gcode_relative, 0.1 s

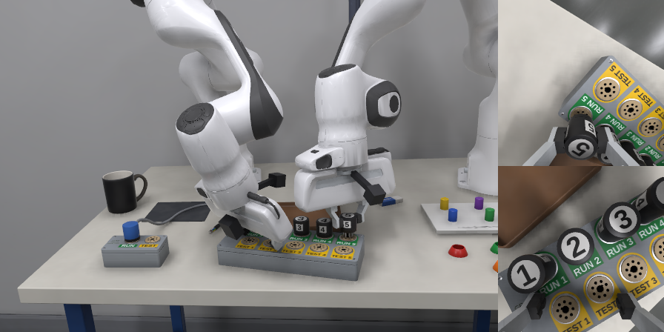R 503 -183 55, -34 26 -91, 61 80 0, 80. L 471 -13 80, 10 7 -99, 54 -84 0, 31. Camera 1305 0 444, -93 -22 -29, -21 97 -7

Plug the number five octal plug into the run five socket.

T2 G91 G1 X-0.1 Y0.0 Z-1.6 A0.0 B0.0 C0.0 S0.3
